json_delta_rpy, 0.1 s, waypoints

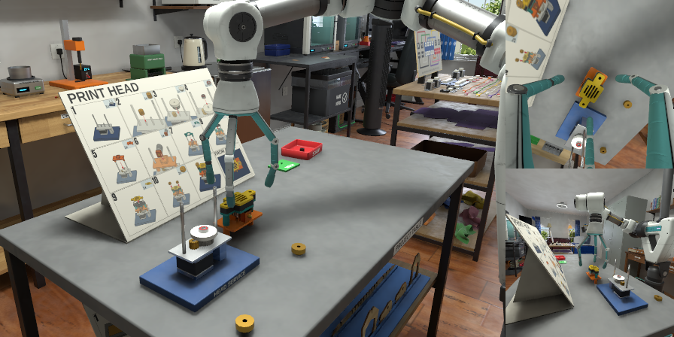R 514 84 92, 0 0 -100, -99 -12 0, 116, tips 0 -64 199, 56 32 199, -56 32 199. Base. Camera -46 624 415, 65 -68 -34, -72 -69 0

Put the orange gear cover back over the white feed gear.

{"arm": {"position": {"x": 0.3, "y": 1.6, "z": -5.6}, "rotation": {"roll": 0.0, "pitch": -0.1, "yaw": 0.0}, "grip": 0.67, "thumb": {"thumb_x": 0.0, "thumb_y": -0.2, "thumb_z": 0.0}, "index": {"index_x": -0.1, "index_y": 0.0, "index_z": -0.1}, "middle": {"middle_x": -0.3, "middle_y": 0.2, "middle_z": 0.0}}, "base": {"forward": 0.5, "left": 0.8, "turn_left": 0.0}}
